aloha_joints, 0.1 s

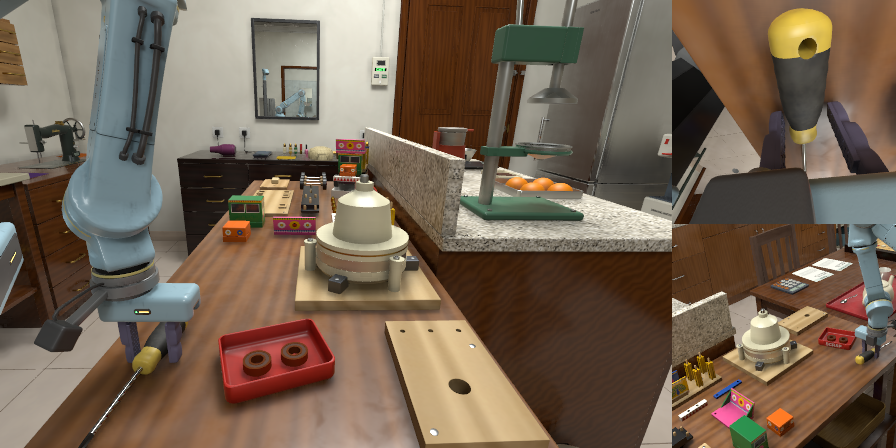R joints 16 49 -11 144 -31 -16 -45, 327 -130 17, -1 0 -100, 86 -51 -1, 40. Torso joints 580. Base. Camera 323 -576 312, 53 79 -31, 84 -55 2
[0.279, 0.849, -0.195, 2.513, -0.534, -0.287, -0.779, 0.55, 0.580, 0.000, 0.000, 0.000]

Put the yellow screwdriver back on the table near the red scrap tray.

[0.322, 0.748, -0.151, 2.535, -0.594, -0.186, -0.785, 0.76, 0.580, 0.000, 0.000, 0.000]
